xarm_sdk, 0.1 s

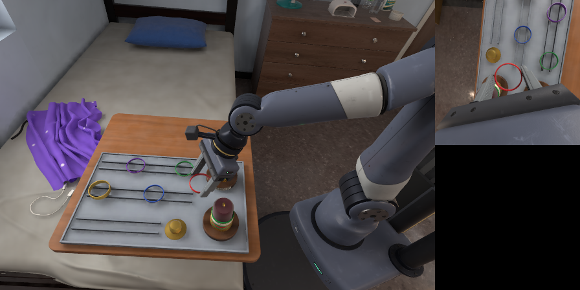R 463 -158 136, 43 -1 -90, 3 -100 2, 59. Base. Camera 566 165 644, -27 -62 -74, -94 33 7
arm.set_servo_cartesian([463.3, -157.6, 136.0, 178.6, -25.2, 2.4])
arm.set_gripper_position(457)
base.move(0.0, 0.0, 0.0)

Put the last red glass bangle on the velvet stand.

arm.set_servo_cartesian([439.5, -114.0, 148.7, 179.1, -25.0, 6.2])
arm.set_gripper_position(411)
base.move(0.2, 0.1, 0.0)
